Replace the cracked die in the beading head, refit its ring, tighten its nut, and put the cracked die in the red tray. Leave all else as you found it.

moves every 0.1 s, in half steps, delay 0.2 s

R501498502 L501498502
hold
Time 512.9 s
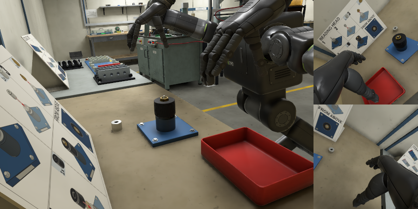C520 R496523448500600500401500483096t515488623i521606624m504606625r487607622l472604602e503496527 L539529357500600500599500517096t515512623i521394624m504394625r487393622l472396602e610537335

Li501500500r500511501l500502501
Li502500500m501500500r500542494l502524507
Lm502500500r502564467l506554496
Li502500500r503552448l507562468
Lr502523454l504539454
Lr501504475l502512462
hold
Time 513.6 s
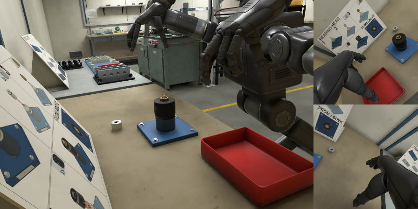C520 R496523448500600500401500483096t515488623i521606624m504606625r487607622l472604602e503496527 L539529357500600500599500517096t515512623i523395624m506394625r490460582l478458588e610537335

Li500502501r500500497
R499498510 L495498509500514500500t500494501i500509501m500506500r500500498l500500498
R494498521e502496521 L484500521500534500500t500489501i500514501m500512500
R485498541e510484548 L469504537500564500500t500488501i500512500m500512500
R476498564e519474574 L455508550500590500500t500494500i500503499m500510500
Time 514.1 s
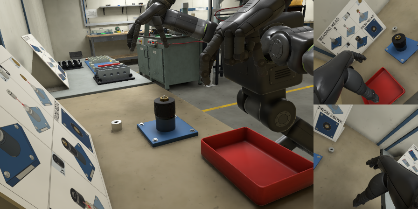C520 R495523449500600500401500483096t515488623i521606624m504606625r487607622l472604602e503496529 L538529358500600500599500510095t515509624i524401626m506397625r490460566l479461560e609536334

R469496583e521486591 L449508559499606502500t500494500i500502500
R464498594e519506590 L446510560499610502500t500494500i500503500
R464498596e520518588 L444510560502610501500t500484501i499509501m500506500r500499498l501500498
R464498596 L445510558502612501500t500499500i500501500m500501500r500499500l501500500
R469498585 L445510558501610502500t500503500i500498500r500500501e403374530
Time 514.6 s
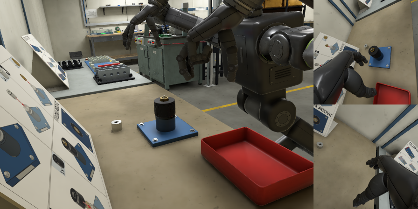C520 R488523467500600500401500483096t515488623i521606624m504606625r487607622l472604602e508495551 L526532371501600499574499433071t515496624i524411625m506409625r490460566l478461560e606514334

R475498570 L444510560501612502500l500500501e373400540
R483498547 L447512558502612501500
R491498527 L450514555502612501500i500499500
R497498512 L458518549502610501500
L469526539502608501500
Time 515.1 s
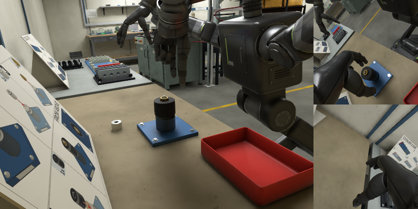C520 R481523484500600500401500483096t515488623i521606624m504606625r487607622l472604602e512499564 L512535385500600499485499401071t515496625i524410626m506410625r490460566l479461560e574490345

L479536525502606501500
R504496501 L488544515500608500500
L495552509499610502500
L498556506499610502500
L501552502500602500500
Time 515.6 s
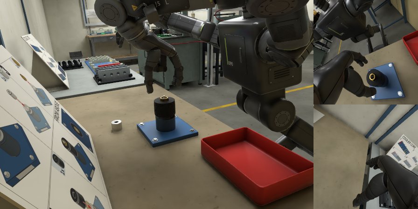C520 R481523485500600500401500483096t515488623i521606624m504606625r487607622l472604602e513499564 L505544392500600500410500457072t515497625i524410626m506410625r490460566l479461560e549491359

L502544501500588500500
L502528501500560500500
L502512501500528500500
hold
hold
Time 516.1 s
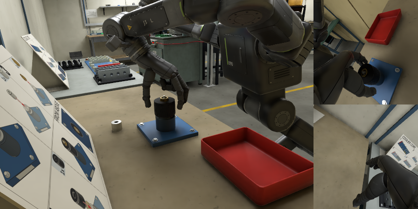C520 R481523485500600500401500483096t515488623i521606624m504606625r487607622l472604602e513499564 L505556393500600501404500529072t515497625i524410626m506410625r490460566l479461560e543494363

hold
hold
L502496501
R504496501 L504496501
L504496501
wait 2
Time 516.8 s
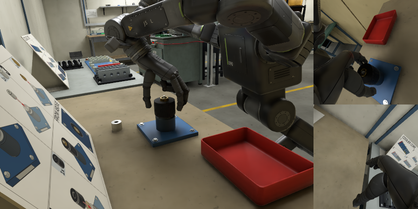C520 R481523485500600500401500483096t515488623i521606624m504606625r487607622l472604602e513499564 L505556393500600501405500530072t515497625i524410626m506410625r490460566l479461560e544494363

Lt500497500i500502500m500503500
Lt500492500i500508500m500509500
Lt500489500i500511500m500512500
Lt500489500i500511500m500512500
Lt500490500i500512500m500512500
Lt500499500i500500499m500501500
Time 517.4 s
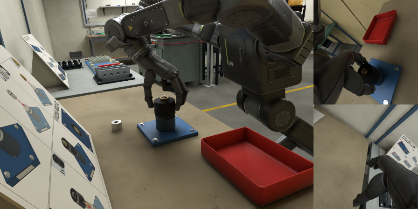C520 R481523485500600500401500483096t515488623i521606624m504606625r487607622l472604602e513499564 L505556393500600501405500530052t515487625i524419626m506420626r490460566l479461560e544494363

Lt501486498i499507499m500507498r500500498l500500498
Lt502469493i498513497m500514495r500500497
L500498500499498502500t503460488i498520496m500520493l501500497
L502496501499488502500i498520496r500500497l501499497
L502496499500474500500t503460487i498523496m500523493r500500497
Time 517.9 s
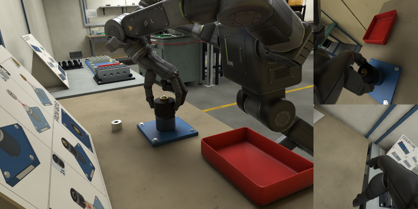C520 R481523485500600500401500483096t515488623i521606624m504606625r487607622l472604602e513499564 L505556393500600500404500529048t515484624i524421625m506422625r490460564l479461558e544494363

L502496499500454500500t504460487r500500497l501500498
L502496501500436500500t507460487r500500497l500500498
L501496502500412500500t511459486m499523492l500500498
L501496502500396500500t513459486i496521495r500499497l500500498
L502498501500388500500
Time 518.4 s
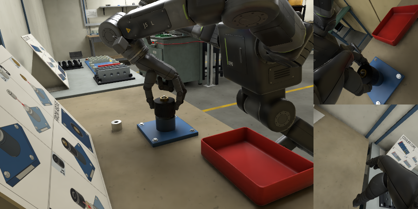C520 R481523485500600500401500483096t515488623i521606624m504606625r487607622l472604602e513499564 L505556392500600500401500484047t509484624i526423626m507422625r490460560l479460554e546495360

L502498501499386502500t510459487l500499498
L502496499499388502500
L504496499502388501500t506459486m499522493r499499499
L505498497502388501500
L504498499499388502500m500521493l500499499
